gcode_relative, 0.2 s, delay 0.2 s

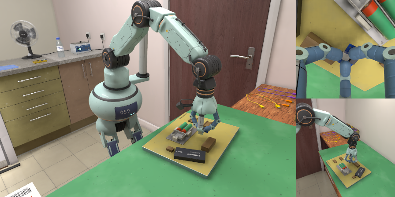R 575 76 55, 0 1 -100, -54 84 1, 12, tips 0 -14 132, 13 6 132, -12 6 133. Camera 1038 -436 487, -79 47 -40, 53 85 -5

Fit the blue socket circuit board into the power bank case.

G91 G1 X-19.5 Y-24.9 Z-1.1 A0.3 B0.4 C-4.3 S0.0
